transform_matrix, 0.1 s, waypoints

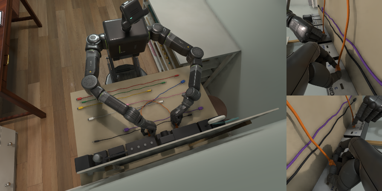R 747 -34 29, 60 -9 -80, -3 99 -14, 2, tips 19 34 106, 21 57 108, 6 45 62, -11 44 56, -22 42 51. L 735 156 38, 77 -12 -63, 15 99 -1, 1, tips 18 -37 123, 15 -61 125, 6 -45 63, -10 -43 56, -22 -42 51. Base. Camera 898 -179 997, -39 18 -90, 30 95 6
right matrix: -0.803 -0.029 0.595 0.747 -0.104 0.990 -0.092 -0.034 -0.587 -0.135 -0.798 0.029; gripper: 0.002; thumb: 0.019 0.034 0.106; index: 0.021 0.057 0.108; middle: 0.006 0.045 0.062; ring: -0.011 0.044 0.056; little: -0.022 0.042 0.051
left matrix: -0.626 0.149 0.765 0.735 0.084 0.989 -0.124 0.156 -0.775 -0.014 -0.632 0.038; gripper: 0.001; thumb: 0.018 -0.037 0.123; index: 0.015 -0.061 0.125; middle: 0.006 -0.045 0.063; ring: -0.010 -0.043 0.056; little: -0.022 -0.042 0.051
base: 0.000 0.000 0.000

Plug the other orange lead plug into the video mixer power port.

right matrix: -0.802 -0.028 0.596 0.749 -0.097 0.992 -0.084 -0.034 -0.589 -0.125 -0.799 0.028; gripper: 0.000; thumb: 0.019 0.049 0.098; index: 0.021 0.044 0.100; middle: 0.006 0.045 0.063; ring: -0.011 0.044 0.055
left matrix: -0.637 0.106 0.764 0.741 0.057 0.994 -0.090 0.157 -0.769 -0.013 -0.639 0.037; gripper: 0.000; thumb: 0.017 -0.061 0.112; index: 0.021 -0.032 0.112; middle: 0.006 -0.045 0.064; ring: -0.010 -0.042 0.057; little: -0.021 -0.042 0.051
